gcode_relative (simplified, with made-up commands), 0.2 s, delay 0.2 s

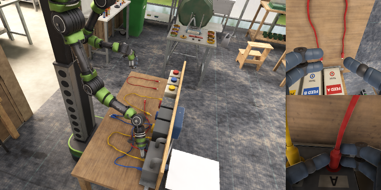R 579 -407 860, 26 4 -96, -19 98 -1, 13, tips 0 -13 125, 12 17 131, -12 17 132. L 302 301 992, 35 12 -93, 9 98 16, 30, tips 0 24 129, 12 -23 130, -12 -23 131. Base. Camera 649 -1030 1895, -14 73 -67, 96 26 8

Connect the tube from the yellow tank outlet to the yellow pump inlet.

T1 G91 G1 X-20.6 Y7.3 Z24.5 A-0.2 B-0.7 C-0.7 S20.1
T1 M100 (thumb) 0.0 -3.1 3.1
T2 G91 G1 X0.0 Y0.0 Z0.0 A0.0 B0.0 C0.0 S29.9
